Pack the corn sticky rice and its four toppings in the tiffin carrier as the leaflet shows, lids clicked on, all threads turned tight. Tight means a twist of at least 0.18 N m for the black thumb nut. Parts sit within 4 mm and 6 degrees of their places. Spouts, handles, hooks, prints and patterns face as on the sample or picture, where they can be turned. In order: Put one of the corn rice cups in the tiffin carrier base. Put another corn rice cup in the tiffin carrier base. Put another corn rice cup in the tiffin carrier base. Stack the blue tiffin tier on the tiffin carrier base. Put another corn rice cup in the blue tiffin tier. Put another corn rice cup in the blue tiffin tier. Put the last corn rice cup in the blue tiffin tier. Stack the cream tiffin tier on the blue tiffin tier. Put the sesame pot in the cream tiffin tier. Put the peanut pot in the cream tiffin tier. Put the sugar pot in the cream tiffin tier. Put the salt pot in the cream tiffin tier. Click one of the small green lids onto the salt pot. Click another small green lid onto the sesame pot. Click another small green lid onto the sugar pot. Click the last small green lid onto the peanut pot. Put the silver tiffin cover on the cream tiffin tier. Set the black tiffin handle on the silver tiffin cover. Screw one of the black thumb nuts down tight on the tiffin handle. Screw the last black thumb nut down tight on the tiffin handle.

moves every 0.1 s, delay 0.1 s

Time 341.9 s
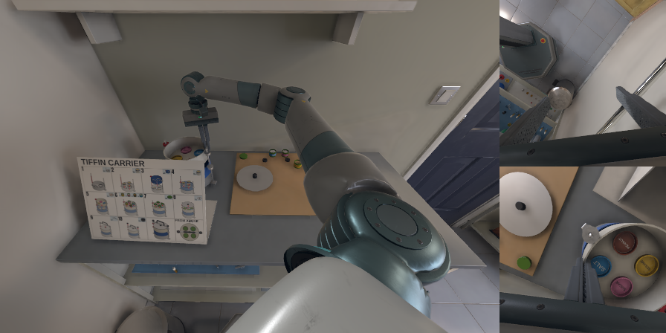C542 R452612404500600500405500470002e533552381 L375571157500600500429500430128e426521092 E455541

R501517499
R502510500
R501504500500500501513
R501501500
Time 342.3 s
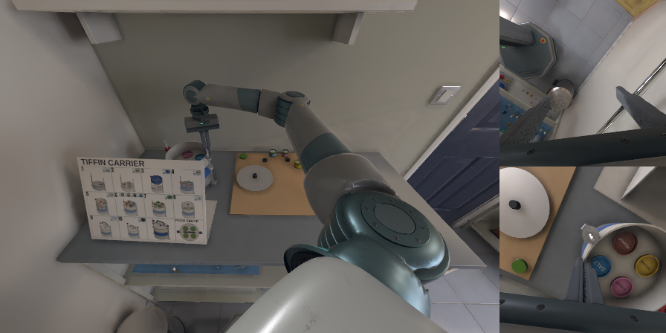C542 R452617404500600500405500470002e534556381 L375571157500600500429500430128e426521092 E455541

R501501499500500500500
hold
hold
R501499500
hold
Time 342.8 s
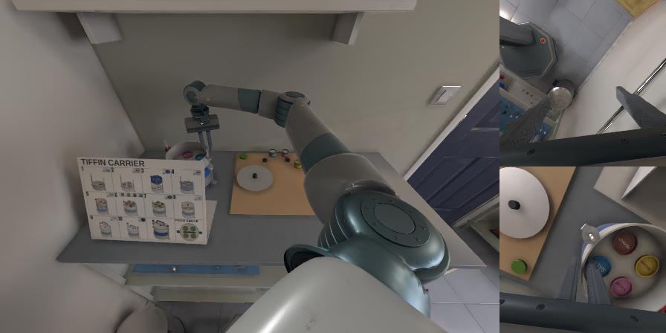C542 R452618404500600500405500470015e534556381 L375571157500600500429500430128e426521092 E455541

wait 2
R501493499
R502485499
R503471500500501500500
R508461501500502500500e502481500
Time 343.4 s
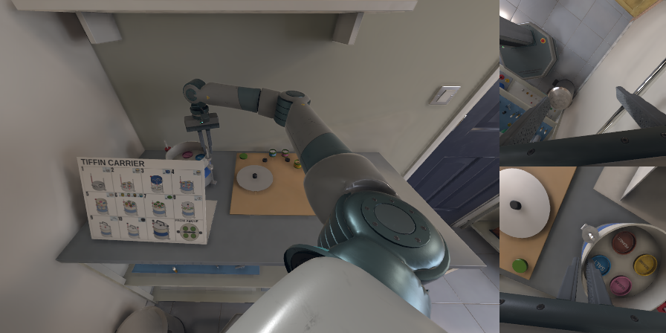C542 R452615404500600500405500470015e534555381 L375571157500600500429500430128e426521092 E455541

R523464503500507500500e516480500
R539474504500512500500e533487500
R556488506500517500500
R565495508500519500539
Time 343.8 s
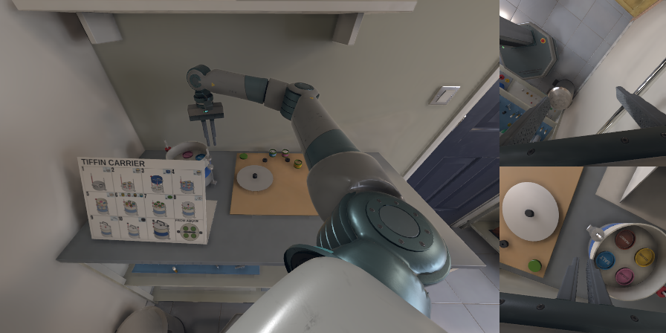C542 R460605405500600500402500479015e539550381 L375571157500600500429500430128e426521092 E455541

R570503509500521500500
R571507508499521500500
R571511508499521500500
R570514508499521500500
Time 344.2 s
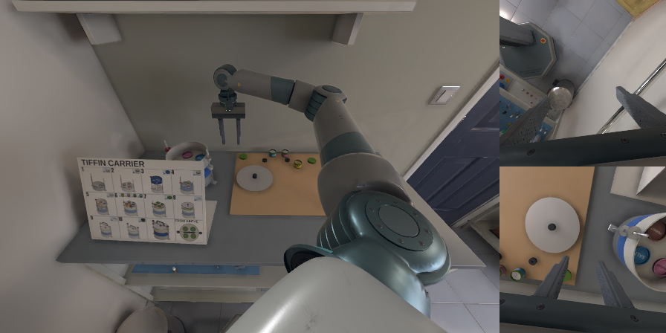C542 R479605408499600500400499499054e558551379 L375571157500600500429500430128e426521092 E455541

R569517508500521499500
R568520508500521499500
R568521507500521499500
R568522507500521500500
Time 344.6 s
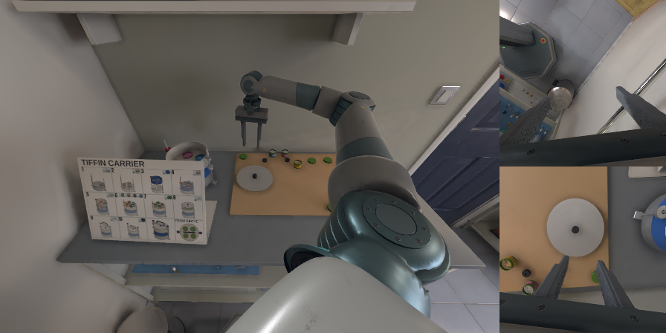C542 R504612411500600500404500526054e578554373 L375571158500600500429500430128e426521092 E455541

R567523507500521500500
R567523508500520500500
R567523508500520500500
R567523508500520499500
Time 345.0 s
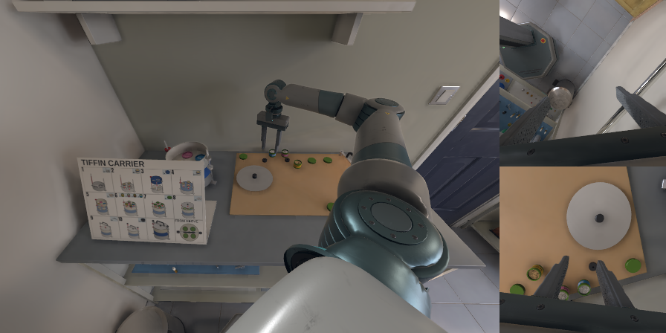C542 R526620414500600500412500548054e594556365 L374571158500600500429500430128e425521092 E455541

R567524507500521499500
R566524507500520499500
R563522507500519500500
R557519506501517500500
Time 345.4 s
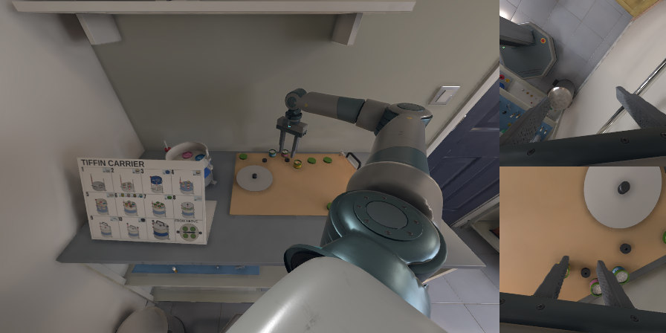C542 R548628416500600500426500568054e606556357 L374571158500600500429500430128e425521092 E455541

R544515504501514500500
R530510503501510500500
R516505501
hold
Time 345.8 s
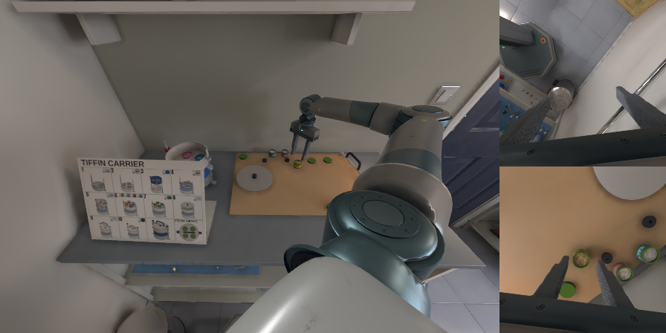C542 R562633418500600500437500578054e613555351 L374571158500600500429500430128e425521092 E455541

hold
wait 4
R499499499
hold
hold
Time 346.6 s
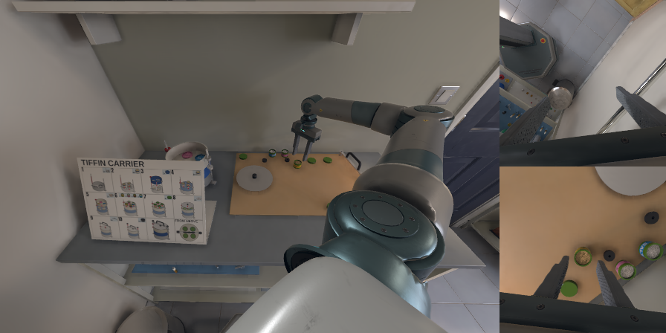C542 R563634418500600500438500579054e613555350 L374571158500600500429500430128e425521092 E455541

hold
R500505499
R500512499
R501523499
R501530499
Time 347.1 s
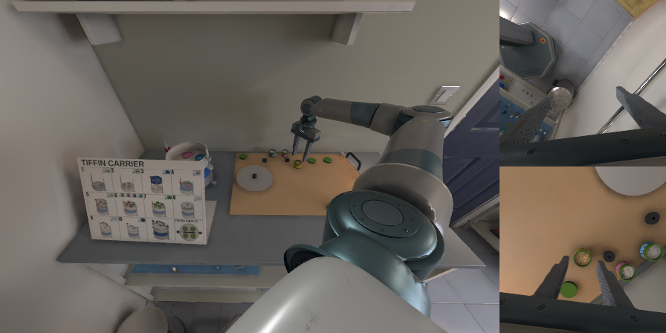C542 R563635418500600500438500579054e613555351 L374571158500600500429500430128e425521092 E455541

R501529499
R500522499500500500500
R500512499
hold
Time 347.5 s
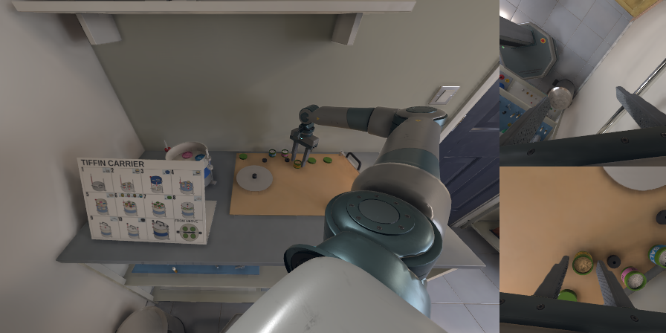C542 R563645418500600500438500579054e612556352 L374571158500600500429500430128e425521092 E455541

hold
hold
R501499499500500500483
hold
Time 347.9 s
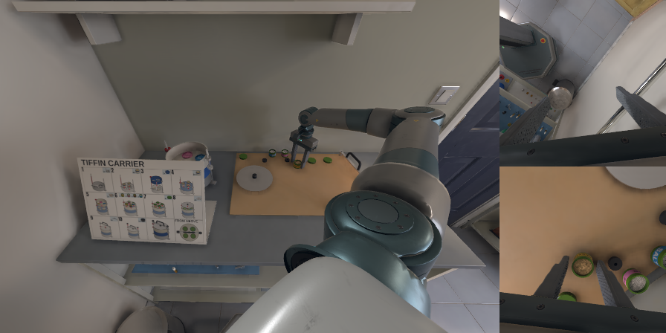C542 R563646418500600500438500579054e612556352 L374571158500600500429500430128e425521092 E455541

hold
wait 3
R500493500500500500497
R499485499
R492472499
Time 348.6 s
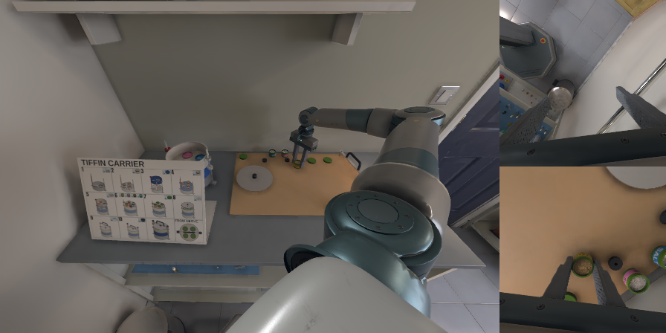C542 R563646418500600500438500579039e612556352 L374571158500600500429500430128e425521092 E455541

R482463498
R465461497
R451465496500501500500
R441469495
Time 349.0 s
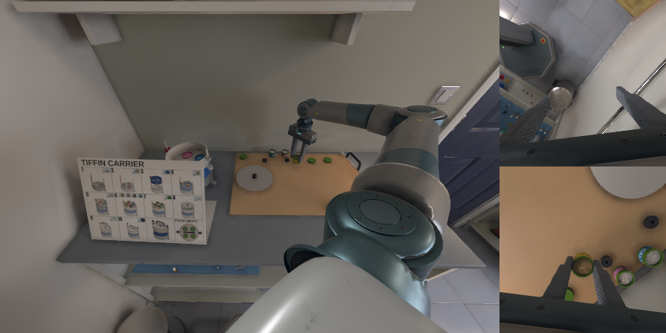C542 R558636418500600500438500579038e611556353 L374571158500600500429500430128e425521092 E455541

R437470496
R436471496500501500500e465499526 Le500500501
R436471495
R436470495500501500500
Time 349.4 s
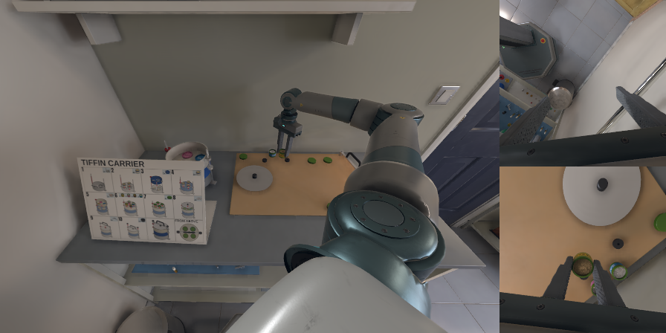C542 R538626417500600500439500579038e602557360 L374571158500600500429500430128e425520092 E455541

R435469495500501500500
R436471495
R436472495500501500500
R436471495
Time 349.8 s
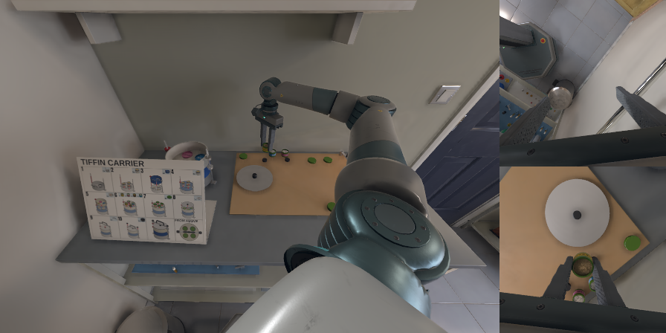C542 R517616416500600500440500580038e587555369 L374571158500600500429500430128e425520092 E455541

R437472494500501500500
R436472494e446486517
R436473494501501501500e445485515
R436475492
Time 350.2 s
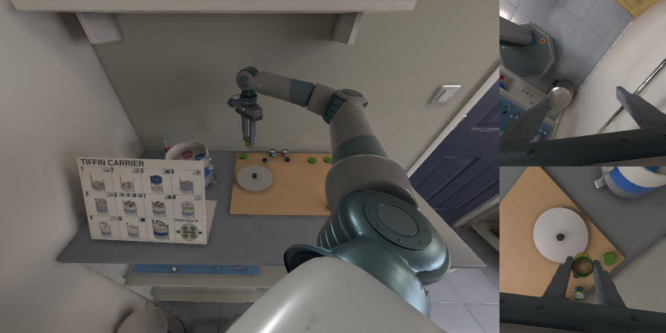C542 R496607414500600500441501581038e570552376 L374571158500600500429500430128e426520092 E455541

R435478490500501501500
R434482488500501500500
R434485486500501500500
R434489483
